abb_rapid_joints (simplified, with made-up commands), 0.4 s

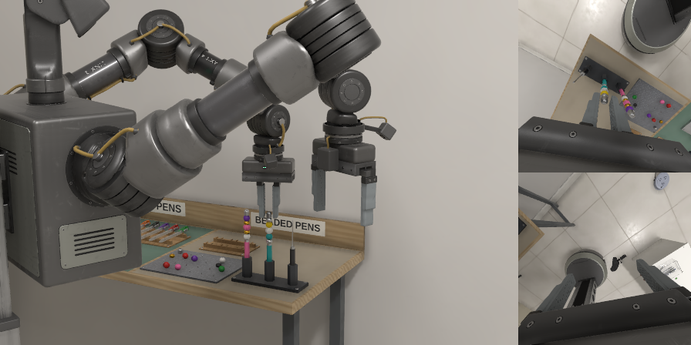R joints 143 46 -128 122 -75 31 158, 427 -347 278, 0 0 -100, 0 -100 0, 110. L joints 120 -2 -132 84 -49 34 -139, 567 51 168, 0 0 -100, -68 73 0, 19. Torso joints 669. Camera -478 -1349 640, 58 79 -21, 81 -59 -1
T_ROB_R: MoveAbsJ [143.2,46.3,-127.8,121.8,-75.5,31.2,157.6], v10, fine, tool0;
T_ROB_R: g_MoveTo 110.0;
T_ROB_L: MoveAbsJ [120.5,-2.4,-132.0,84.2,-49.2,34.3,-139.1], v10, fine, tool0;
T_ROB_L: g_MoveTo 18.9;
Set_torso [669.0];

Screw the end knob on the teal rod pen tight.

T_ROB_L: MoveAbsJ [115.3,0.5,-121.6,81.6,-62.3,29.4,-89.0], v150, fine, tool0;
